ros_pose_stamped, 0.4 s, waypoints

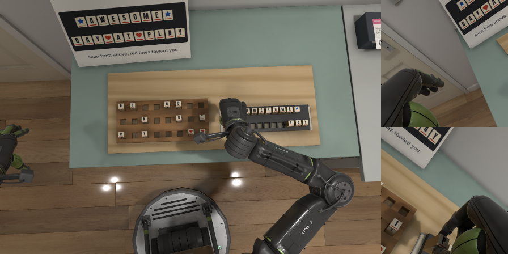R 483 -262 132, 0 0 -100, 99 -17 0, 5, tips 15 31 124, 16 58 126, 6 44 64, -10 41 57, -22 41 51. L 481 313 244, 0 0 -100, -100 0 0, 96, tips 15 12 123, 21 -106 124, 4 -106 125, -13 -107 122, -28 -104 102. Base. Camera 329 -125 1060, 15 -3 -99, -20 -98 -1
right_pose: {position: {x: 0.4828, y: -0.2617, z: 0.1321}, orientation: {x: 0.764, y: 0.645, z: 0.000, w: 0.003}}
right_gripper: {position: 0.0053}
right_thumb: {thumb_x: 0.0148, thumb_y: 0.0307, thumb_z: 0.1243}
right_index: {index_x: 0.0156, index_y: 0.0583, index_z: 0.1259}
right_middle: {middle_x: 0.0064, middle_y: 0.0438, middle_z: 0.0641}
right_ring: {ring_x: -0.0099, ring_y: 0.0409, ring_z: 0.0571}
right_little: {little_x: -0.0216, little_y: 0.0414, little_z: 0.0515}
left_pose: {position: {x: 0.4808, y: 0.3129, z: 0.2439}, orientation: {x: 0.707, y: -0.707, z: 0.000, w: 0.001}}
left_gripper: {position: 0.0960}
left_thumb: {thumb_x: 0.0151, thumb_y: 0.0120, thumb_z: 0.1231}
left_index: {index_x: 0.0211, index_y: -0.1056, index_z: 0.1242}
left_middle: {middle_x: 0.0040, middle_y: -0.1062, middle_z: 0.1253}
left_ring: {ring_x: -0.0125, ring_y: -0.1069, ring_z: 0.1215}
left_little: {little_x: -0.0281, little_y: -0.1044, little_z: 0.1022}
base: {forward: 0.0000, left: 0.0000, turn_left: 0.000}

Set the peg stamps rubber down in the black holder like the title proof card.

right_pose: {position: {x: 0.4582, y: -0.3591, z: 0.1314}, orientation: {x: 0.765, y: 0.645, z: -0.003, w: -0.001}}
right_gripper: {position: 0.0000}
right_thumb: {thumb_x: 0.0162, thumb_y: 0.0465, thumb_z: 0.1195}
right_index: {index_x: 0.0176, index_y: 0.0442, index_z: 0.1200}
right_middle: {middle_x: 0.0064, middle_y: 0.0448, middle_z: 0.0627}
right_ring: {ring_x: -0.0105, ring_y: 0.0412, ring_z: 0.0569}
right_little: {little_x: -0.0213, little_y: 0.0413, little_z: 0.0514}
left_pose: {position: {x: 0.4806, y: 0.3125, z: 0.2440}, orientation: {x: 0.707, y: -0.707, z: -0.001, w: 0.001}}
